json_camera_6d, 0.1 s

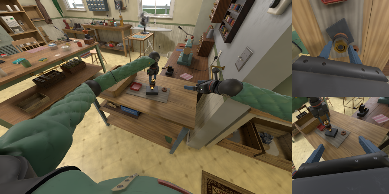R 309 -82 639, -39 -20 90, 89 -32 31, 110. L 62 -157 896, 0 70 71, 68 -52 52, 51. Base. Camera 1487, 0 -70 -71
{"right": {"position": [0.309, -0.082, 0.639], "rotation": [-0.226, -0.926, -0.301, 0.894, -0.320, 0.314], "gripper": 0.110}, "left": {"position": [0.062, -0.157, 0.896], "rotation": [-0.729, -0.488, 0.480, 0.684, -0.515, 0.516], "gripper": 0.051}, "base": [0.000, 0.000, 0.000]}

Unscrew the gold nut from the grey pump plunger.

{"right": {"position": [0.310, -0.082, 0.639], "rotation": [-0.226, -0.926, -0.301, 0.894, -0.320, 0.314], "gripper": 0.110}, "left": {"position": [0.063, -0.158, 0.896], "rotation": [-0.303, -0.677, 0.671, 0.953, -0.217, 0.212], "gripper": 0.051}, "base": [0.000, 0.000, 0.000]}
